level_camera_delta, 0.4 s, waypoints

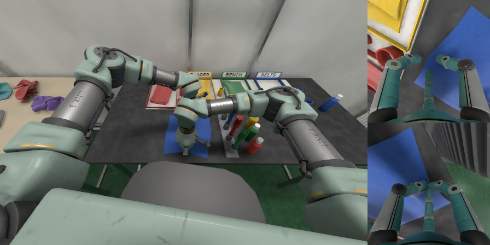R 10 530 253, -1 100 -9, -90 -4 -43, 1, tips 0 -12 144, 6 3 142, -5 4 142. L 31 520 476, 2 97 26, 83 13 -55, 36, tips 0 26 147, 23 -13 146, -23 -13 146. Base. Head 8 52. Camera 1384, 0 79 61, 100 0 0

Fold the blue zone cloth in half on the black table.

R499494498500500500504t500516491i483490488m516490488 L501496504500500500526t500512500i511494500m489493500 B500500500
